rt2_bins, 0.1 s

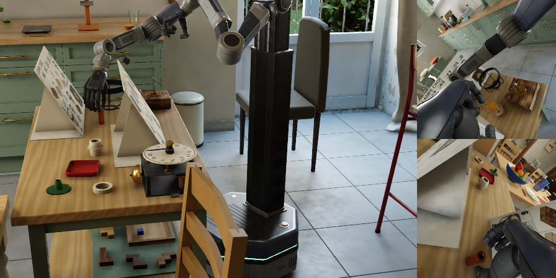R 642 -171 874, -1 0 -100, 76 65 -1, 44, tips 15 18 124, 21 76 125, 4 77 125, -12 77 122, -28 79 109. L 343 -81 1121, -1 -1 -100, -50 87 0, 26, tips 16 -18 106, 16 -76 107, 6 -43 74, -10 -40 66, -21 -39 60. Base. Camera 1615 1781 1576, -57 -74 -36, -79 61 1

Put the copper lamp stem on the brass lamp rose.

0 128 128 123 128 128 128 163 128 128 128 128 127 128 128 128 128 128 127 128 128 127 128 128 128 128 128 128 128 186 128 128 128 128 128 128 128 128 128 128 128 128 128 128 128 128 128 128
